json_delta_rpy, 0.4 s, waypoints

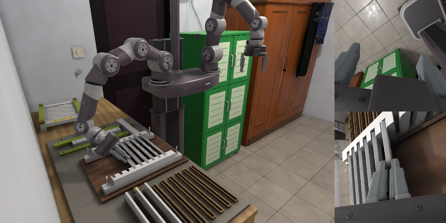R 256 -510 71, 65 49 -59, 0 -77 -64, 7. L 326 209 354, 0 0 -100, -71 -70 0, 94. Base. Camera 948 -782 592, -75 53 -39, 58 81 -2

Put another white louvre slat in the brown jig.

{"right": {"position": {"x": 0.1, "y": 3.1, "z": -4.7}, "rotation": {"roll": 0.0, "pitch": 0.1, "yaw": 0.1}, "grip": 0.18}}
